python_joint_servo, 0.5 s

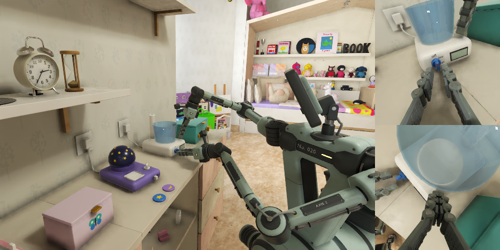R joints 76 108 -53 111 -88 92 17, 387 -574 806, 32 -15 -94, -23 -97 7, 0. L joints 58 -20 -76 88 -163 48 39, 425 -457 754, 38 -88 -30, -92 -39 0, 19. Torso joints 123. Camera 799 483 1159, -38 -89 -25, -92 39 0
right.servo_j([1.329, 1.884, -0.934, 1.929, -1.531, 1.610, 0.294])
right.gripper.move(0.000)
left.servo_j([1.017, -0.343, -1.321, 1.528, -2.845, 0.845, 0.676])
left.gripper.move(0.019)
torso.move(0.123)

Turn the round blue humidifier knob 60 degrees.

right.servo_j([1.317, 1.904, -0.979, 1.946, -1.536, 1.550, 0.294])
left.servo_j([1.019, -0.376, -1.325, 1.458, -2.844, 0.809, 0.666])
